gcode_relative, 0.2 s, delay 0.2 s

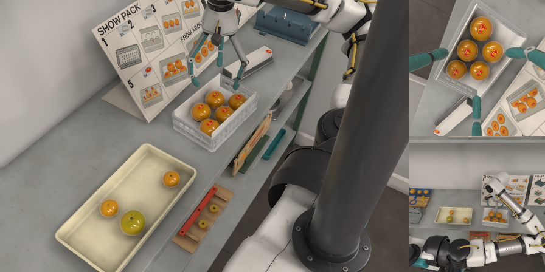R 426 -366 1017, 0 0 -100, 100 1 0, 99, tips 0 -56 200, 49 28 199, -49 28 199. Base. Camera 15 230 1628, 39 -52 -76, -79 -61 1

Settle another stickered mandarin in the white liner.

M2
